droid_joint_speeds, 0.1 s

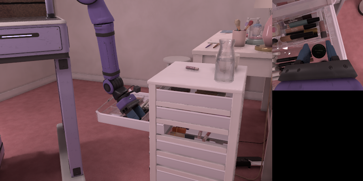R joints -76 96 6 79 -135 44 -15, 419 545 34, 55 43 -72, 66 -75 5, 47. Camera 1372 211 504, -89 31 -32, 33 94 -3

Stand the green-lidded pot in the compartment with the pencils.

[0.00, 0.00, 0.00, 0.00, 0.00, 0.00, 0.00, 0.38]
